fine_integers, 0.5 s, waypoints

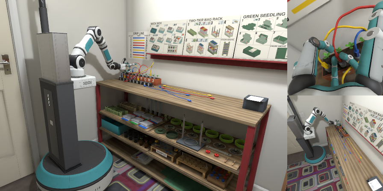R 803 195 909, 97 -10 -20, -22 -20 -96, 22, tips 0 -19 133, 112 -36 130, 12 15 133, -13 14 132, -113 -37 129. Base. Camera -622 -1312 1173, 71 65 -27, 68 -74 2
80349,19463,90930,-14834,13231,-13176,2170,0,-1861,13291,11179,-3631,13019,1191,1461,13277,-1269,1426,13237,-11271,-3694,12918,0,0,0

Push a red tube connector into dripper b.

80095,19436,89933,-15623,14555,-11961,1771,0,-1864,13217,11348,-3701,12882,-1696,577,10684,1566,1495,11773,-11332,-3678,12858,4,21,-2
